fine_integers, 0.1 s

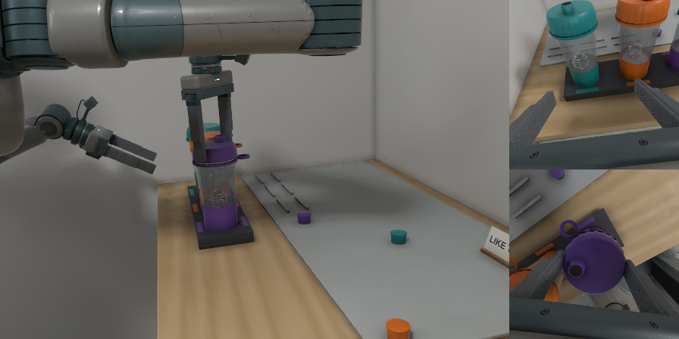R 390 -358 199, 0 0 -100, -99 17 0, 95. L 528 -105 131, 43 -75 -50, -87 -50 0, 128. Base. Camera -540 -792 427, 90 34 -26, 33 -94 -7
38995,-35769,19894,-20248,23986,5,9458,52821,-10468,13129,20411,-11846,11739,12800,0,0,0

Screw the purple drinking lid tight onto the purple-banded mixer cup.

38943,-35779,19977,-20302,24050,-13,10959,52783,-10463,13156,20412,-11857,11751,12800,0,4,-4
